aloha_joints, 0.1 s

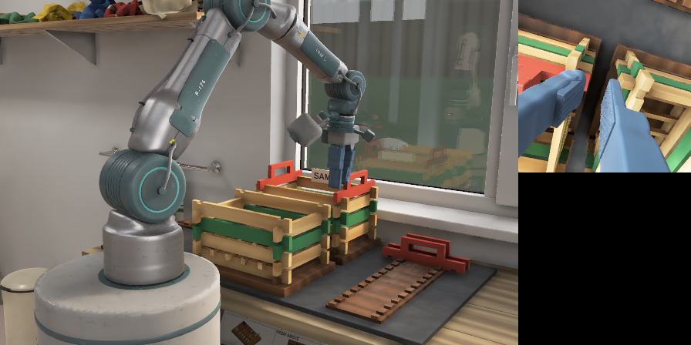R joints -8 28 94 3 60 -103, 586 88 233, -3 5 -100, -94 -33 2, 20. Torso joints 200. Base. Camera -356 -987 526, 54 82 -18, 84 -55 1
[-0.135, 0.489, 1.634, 0.058, 1.042, -1.801, 0.22, 0.200, 0.000, 0.000, 0.000]

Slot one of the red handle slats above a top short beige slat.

[-0.108, 0.576, 1.521, -0.054, 1.043, -1.772, 0.22, 0.200, 0.000, 0.000, 0.000]
